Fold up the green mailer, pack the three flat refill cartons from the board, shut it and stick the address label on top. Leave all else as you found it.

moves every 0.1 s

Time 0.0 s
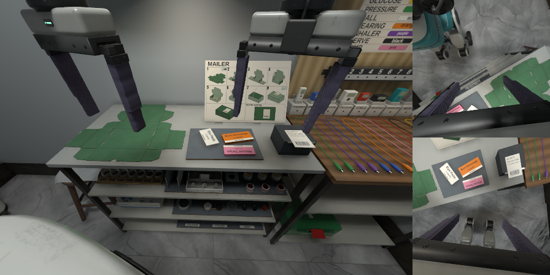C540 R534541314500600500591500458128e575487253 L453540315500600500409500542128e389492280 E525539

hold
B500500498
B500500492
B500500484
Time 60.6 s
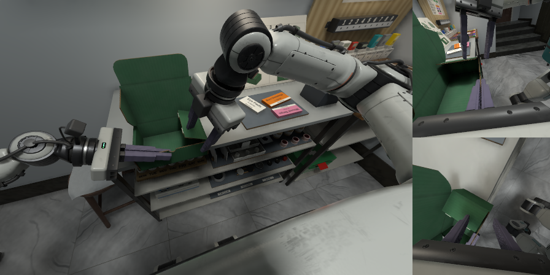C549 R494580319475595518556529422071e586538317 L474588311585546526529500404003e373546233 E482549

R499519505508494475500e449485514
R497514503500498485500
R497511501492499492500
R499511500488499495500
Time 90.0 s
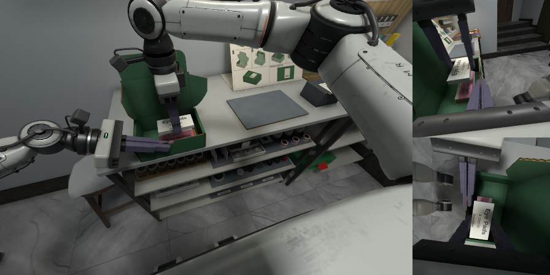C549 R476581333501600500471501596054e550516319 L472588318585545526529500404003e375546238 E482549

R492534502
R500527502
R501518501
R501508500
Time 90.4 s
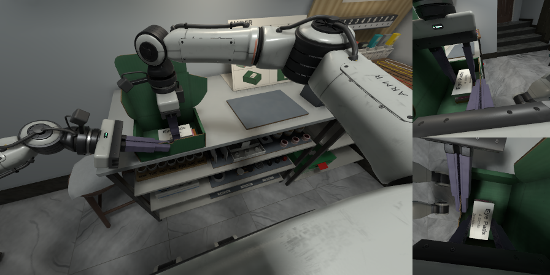C549 R475592333500600500471500596054e549523320 L472588318585545526529500404003e375546238 E482549

R501503500
hold
hold
R500499500500500500511
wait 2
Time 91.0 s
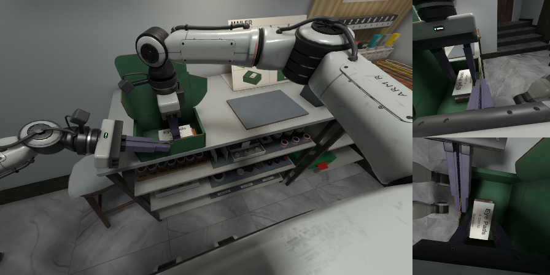C549 R475592333500600500471500596054e549523320 L472588318585545526529500404003e375546238 E482549

R500500500
hold
hold
R501496499
R506476497
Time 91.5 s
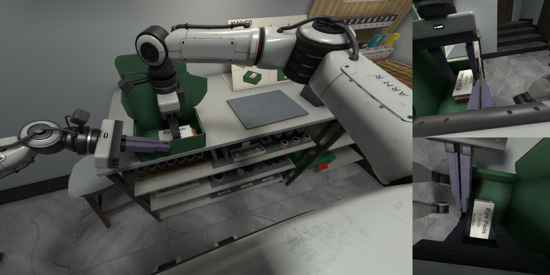C549 R476590333500600500471500596065e549523320 L472588318585545526529500404003e375546238 E482549

R512456495499503501500e514476497
R521458496494516506500
R528470499488531512489
R534479502485538515500
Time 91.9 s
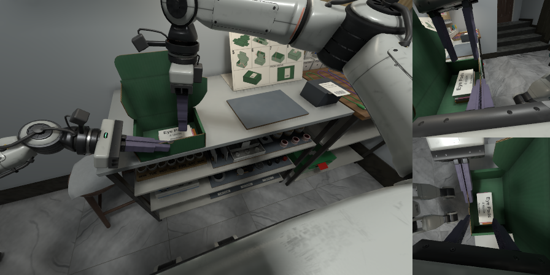C549 R485574332486599491501509600065e563517319 L472588318585545526529500404003e375546238 E482549

R536482502484539515500
R534481504484540515500e566509485
R531480508483539514500e560508480
R525480510478536511500e542508483
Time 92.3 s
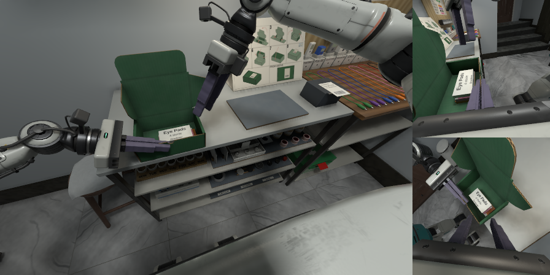C549 R500566335457589485551538578054e592521314 L472588318585545526529500404003e375547238 E482549

R520481512472533508500
R515480514468531506500
R512479515467530505500
R509479516467530505500
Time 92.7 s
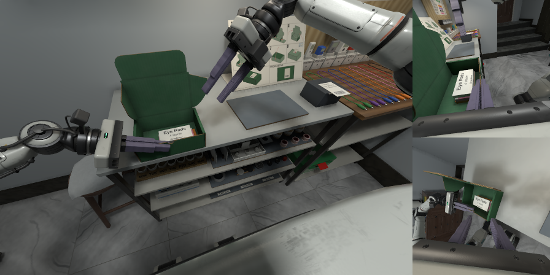C549 R506556341438573471570568521054e600525310 L472588318585545526529500404003e375547238 E482549

R507478518467529505500
R505479518467529505500
R502479518467530505500e510501494
R497480518465527504500e504507498
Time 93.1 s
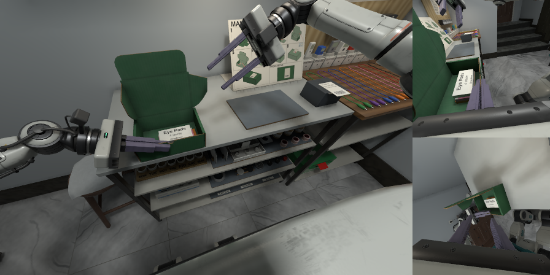C549 R508547349420552470560567456054e603527308 L472588318585545526529500404003e375546238 E482549

R492481520463524504500e495518505
R484485520460519503500e484525512
R478487520459516503500e474527515
R472488519458514504500e472528514
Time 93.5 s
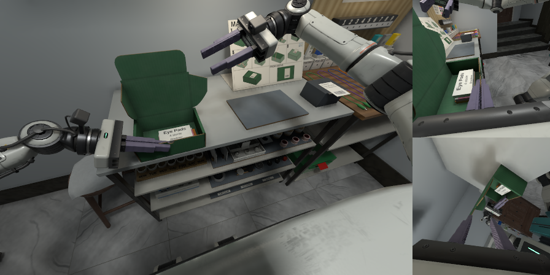C549 R500540357410530469539527412054e596536312 L472588318585545526529500404003e375547238 E482549

R470490517460513504492e475529509
R465494506475508502500e478525506
R460498494491503501460
R463499489499501501460
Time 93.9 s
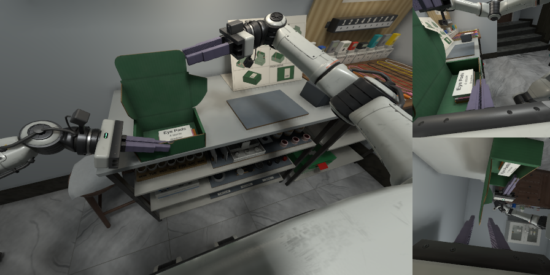C549 R484538358406517470530499405029e586546316 L472588318585545526529500404003e375547238 E482549

R473500491501501500460
R486500495
hold
hold
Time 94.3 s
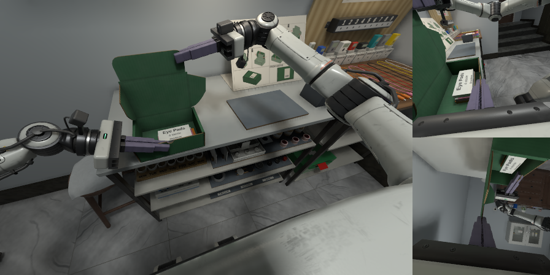C549 R479538357406518471529500404002e584546317 L471588319585545527530500405003e375547237 E482549

R499502498503500502500
R501503491522500507500
R503506484542500513500
R504510481552500516500
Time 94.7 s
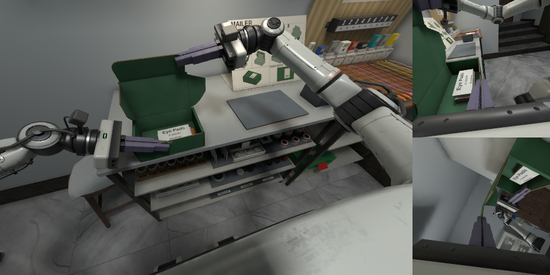C549 R481539352404515478526542413002e590551314 L471588319585545527531500405003e375547237 E482549

R503514483555500517500e524528480
R502517487555500516500e517530480
R501520489555500516500e509533481
R500522493555500516500
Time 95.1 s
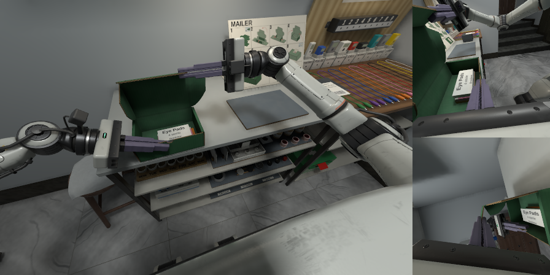C549 R482545347401504487507596472002e598564305 L471588319585545527530500405003e375546237 E482549

R499522497554500515500
R497521501553500515500
R496521504552501515500
R495519508551501515500e470525494
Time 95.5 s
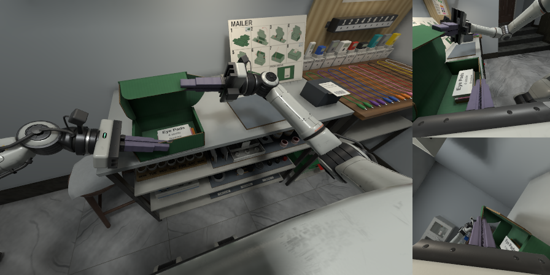C549 R482554348402491485485587547002e590580299 L471588319585545527530500405003e375546237 E482549

R495516509547501514500e470516500
R495510506530501509500
hold
hold
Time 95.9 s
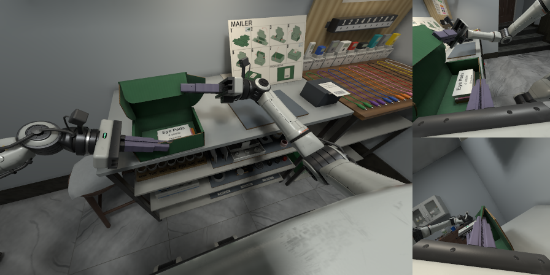C549 R481557350403486481477563574002e582584299 L471588319585545527530500405003e375546237 E482549

hold
R499499497491501497540
R500495494480501494540
R500491492475501492540
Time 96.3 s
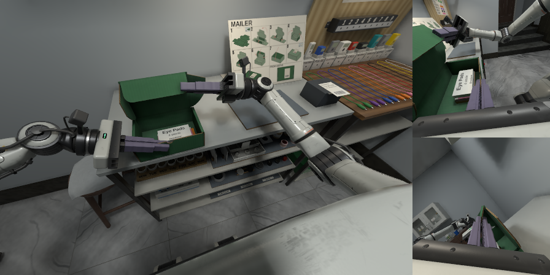C549 R482555349402489484481578560017e585583298 L471588319585545527530500405003e375546237 E482549

R501488491476501492540
R502488493482500494540
R505490496490500497524
R523493504496500499500e516491498
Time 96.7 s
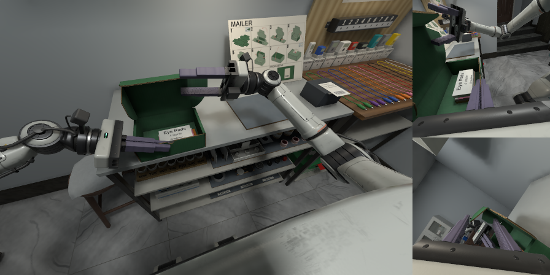C549 R484551346401493486488590541070e592580298 L472588318585546526529500404003e375546238 E482549

R543497512500499498460e521487497
R552504520506496490460e518474507
R551512524511493480460
R540523530514491473460
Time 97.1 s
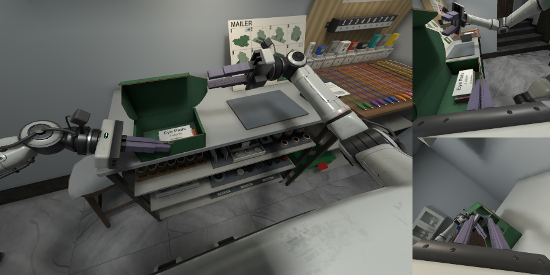C549 R505554356403514480503587550030e599569301 L472588318585546526529500404003e375546238 E482549

R527534535515491470460
R508543537515491470500
R492546533514491472500
R472532515509494482500
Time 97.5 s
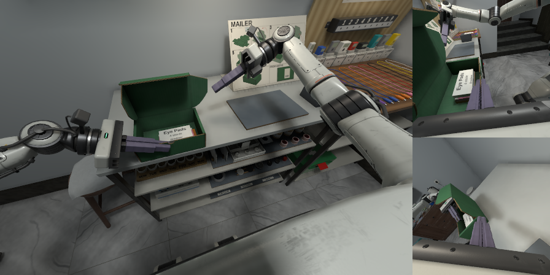C549 R507571370420555475526569567000e584553315 L472588318585546526529500404003e375546238 E482549

R461514495
R476505479
R497502470e528515487
R501500467
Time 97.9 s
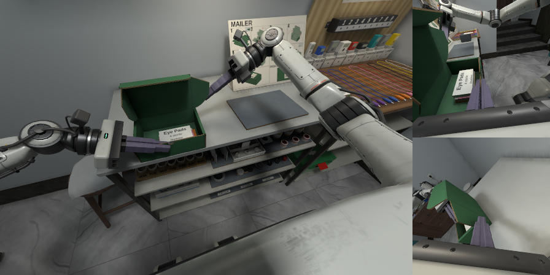C549 R499573360422558477528567569000e584556314 L472588318586545525528500404003e375547238 E482549

R493500466
R484500470
R479500477
R475500485
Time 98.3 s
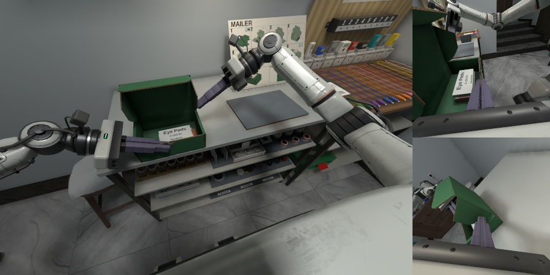C549 R492574350422558477529567569000e590560310 L472588318586545525528500404003e375547238 E482549

R472500491
R472499498
R474500505
R477500512
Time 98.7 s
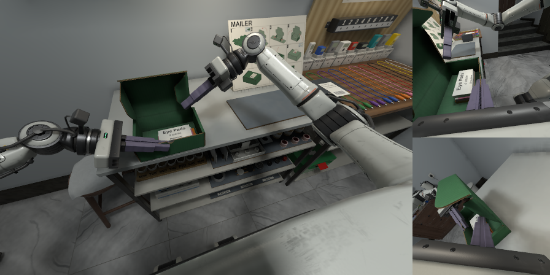C549 R481574350422557476528567569000e582561313 L472588319585545527530500405003e375546238 E482549

R480500516
R488500511
R499500504
R520500495
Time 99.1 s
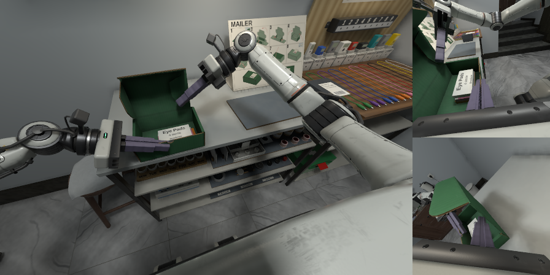C549 R478574352422557475527567569000e576559315 L472588319585545527530500405003e375546237 E482549

R541498489e540503487
R551494490497502502500
R549488496492503505540
R538477508487503509540
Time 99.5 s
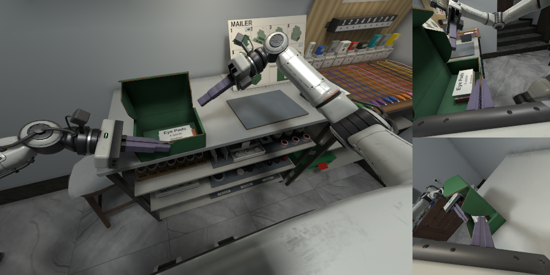C549 R498569350418551475526573563000e592561309 L472588318585546526529500404003e375546238 E482549

R524465521484504511540
R504459529483505512540
R488459531483505512540
R472465529484505512540
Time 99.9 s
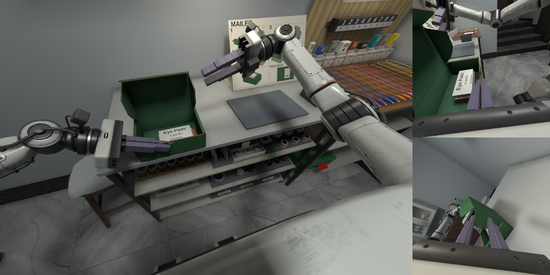C549 R498552362409528471515590540047e586557313 L472588318585546526529500404003e375546238 E482549

R464474525485504511536
R475486515491503507500
R491495506497502502500
hold
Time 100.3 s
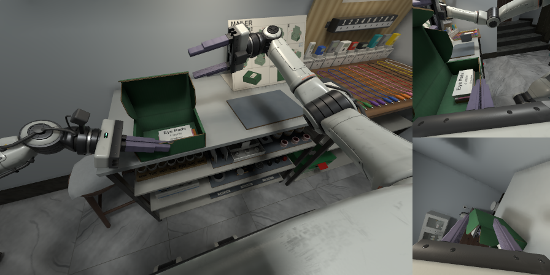C549 R490547367406518471509595529072e574554317 L472588318585546526529500404003e375546238 E482549

hold
R470501492
R440500483e480508501
R426500478e473507501
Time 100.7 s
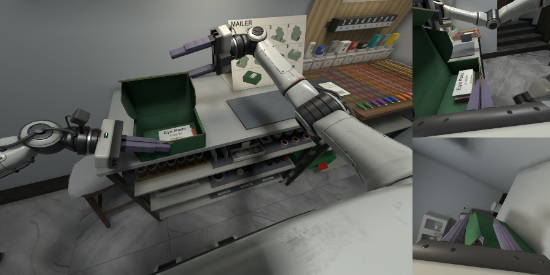C549 R473547363406518471509595530072e570556318 L472588318585545526529500404003e375546238 E482549

R434501478502500501497e473507500
R464505471511498504500e496518494
R495508463521497507500
R512509461531495510500
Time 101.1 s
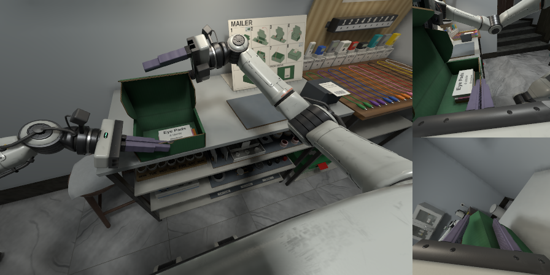C549 R461549349406518472501587550069e568563315 L472588318585546526529500404003e375546238 E482549

R513509461537493512494
R511513465539492512500
R509516470538492512493
R507517478535492510500e510517486
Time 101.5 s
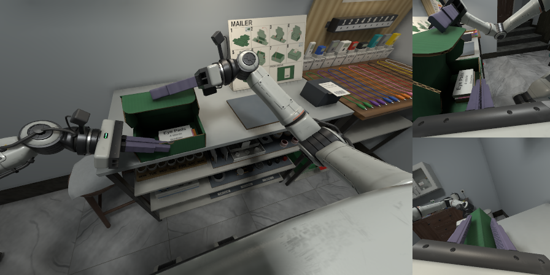C549 R466555335405517472482544588056e578575308 L472588318585546526529499404003e375546238 E482549

R504515486531493509491e506512490
R502513492528494508500
R501512495526494507490
R500509499524495507500
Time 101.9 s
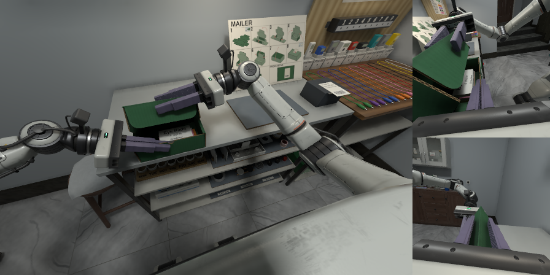C549 R467560332406517471471501596039e579580304 L472588318585546526529500404003e375546238 E482549

R500507501520496506497 L500499500501500500513
R500505503512498503500
hold
hold
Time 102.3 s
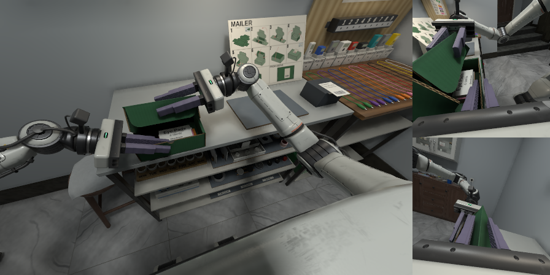C549 R467561332406517471469485594036e578581303 L472588318585545526529501404016e375546238 E482549

R500502501500500499500 L496499499
R500503501 L476489494
R500504500502500500500 L454477488
R501505499504500500500 L444471484
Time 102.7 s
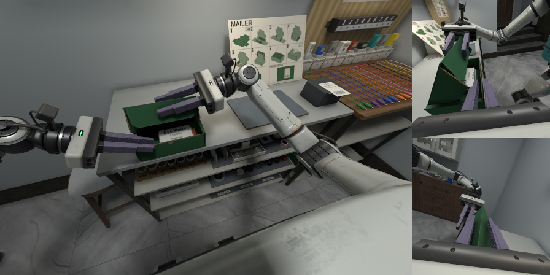C549 R467561332406517471468484593037e578582303 L462583316585545526529501404016e372544231 E482549

R501507497506499501500 L445470489499500501484
R502512493512498503500 L451469511497501507500
R503518490518497505500 L460471531495501513500e506475529
R503521490520496505500 L478482527496500510500
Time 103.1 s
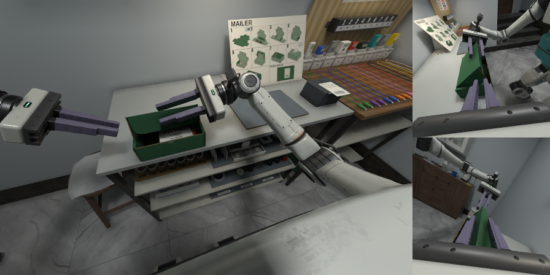C549 R468566328406517471467461586037e579585299 L439568321580556524529500404008e371536229 E482549

R503521491519496505500 L492494511
R502519492515497504500 L499500502
R502517494509498502511
R506513494498500499500
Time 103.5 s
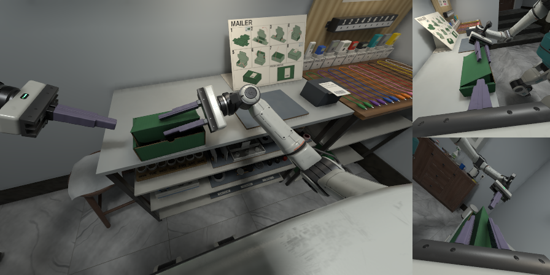C549 R469573325406517471467444576038e581590294 L439568322579557524529500404000e372534232 E482549

R511510494488502496524e514498493
R510511493486502495500e515498493
R506515491489502495500e510502492
R502516494491501496500e505504493
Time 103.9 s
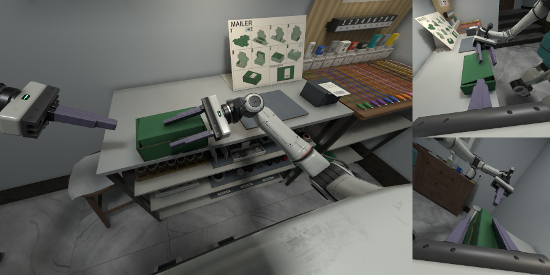C549 R472579321406517472467460585062e586591290 L439568322579557524530500404000e372535232 E482549

R501514497493501497500
R501512499495501498500
R501511499496500499500
R500507500498500499500
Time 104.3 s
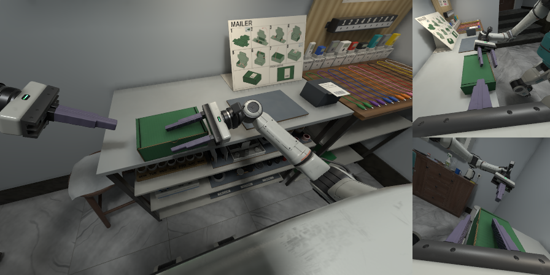C549 R473583321406517471467466588062e586592288 L439568322579557524530500404000e372535232 E482549

hold
hold
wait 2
R516487507
R533472515
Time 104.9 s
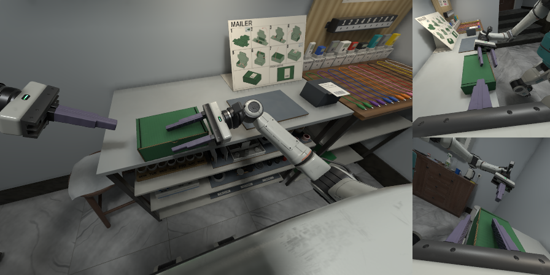C549 R475582322406517471467466588062e588591288 L439568322579557524530500404000e372535232 E482549

R543468523
R547477525
R549483526
R551486526e518483504
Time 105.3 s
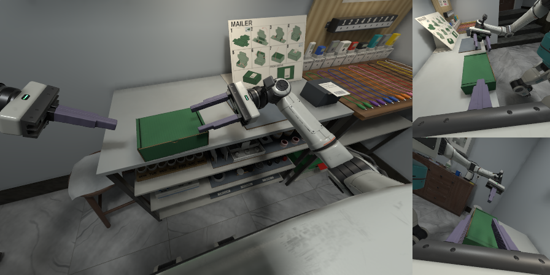C549 R495571332406518472467467588062e596584291 L439568322579557524530500404000e372535232 E482549

R552488524498501501500e518484501
R552491522496503503478e518488496
R552495518489508508500e521498483
R552498516482513513500e523507470
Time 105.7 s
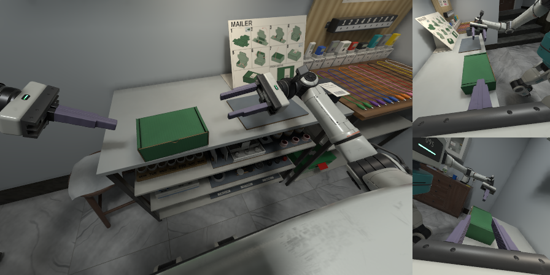C549 R518567342403510476474472593062e605579288 L439568322579557524530500404000e372535232 E482549

R552501514479516515500
R552502513479517515500
R552503512478516515500e506518461
R553504512478516515500e495524463
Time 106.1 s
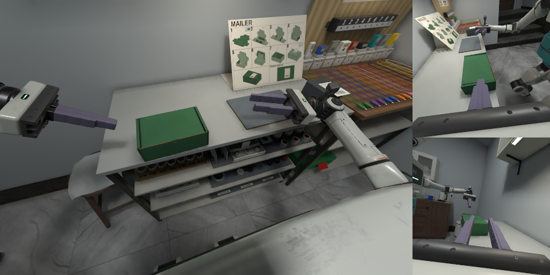C549 R541567347401485502501500600040e612585272 L439568322579557524530500404000e372535232 E482549

R553505512478516515500e489525464
R554504511478517515500e489522466
R554504511479517515500e488519468
R554505512479517515500e490514470
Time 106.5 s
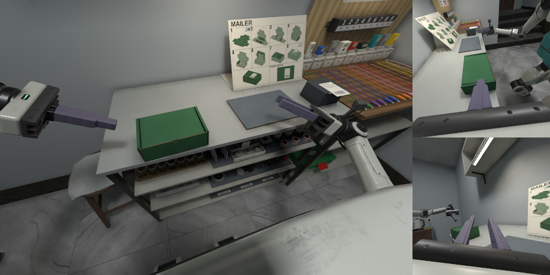C549 R564569352410470533522534591040e608594257 L439568322579557524530500404000e372535232 E482549

R553505512478517516500e489512473
R554504511478517516500e493508473
R554504511479517515500e500502473
R554504512479517515500e506497473
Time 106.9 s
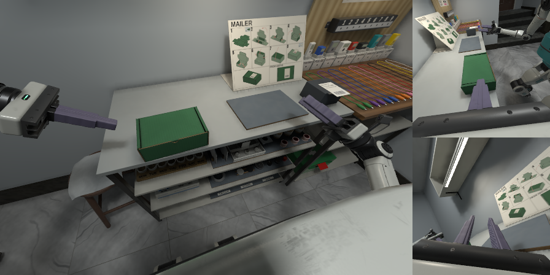C549 R588571357430467564531566568040e606597245 L439568322579557524530500404000e372535232 E482549

R554504512479517515500e508494475
R553503511479517515500e505494479
R553503511479517515500e509490481
R554503511479517515500
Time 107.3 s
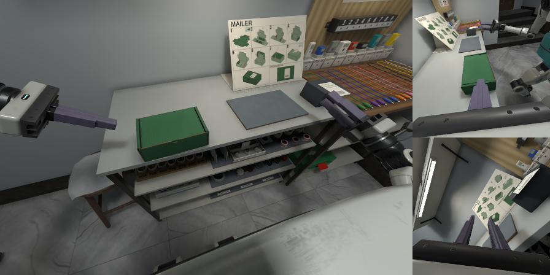C549 R611572362455479587526590535040e610593235 L439568322579557524530500404000e372535232 E482549

R554503511479517515500
R554504511479517514500
R552503510480516514500
R545503509482514513500
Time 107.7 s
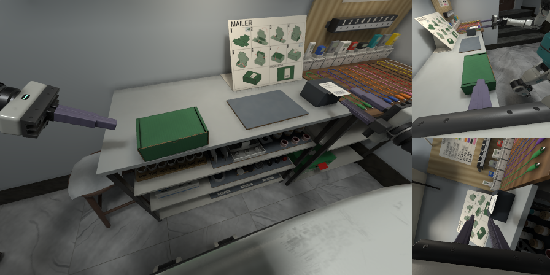C549 R635573366480502598510600500040e623577229 L439568322579557524530500404000e372535232 E482549

R529502507488510508500e521463500
R513501504494505504500e508484501
R505501501
hold
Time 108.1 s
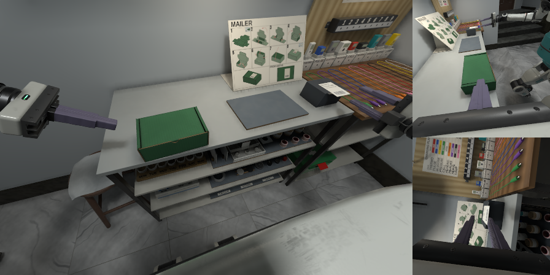C549 R643574368489512599501599488040e629567230 L439568322579557524530500404000e372535232 E482549

hold
hold
R499506507500500500486
R498513515
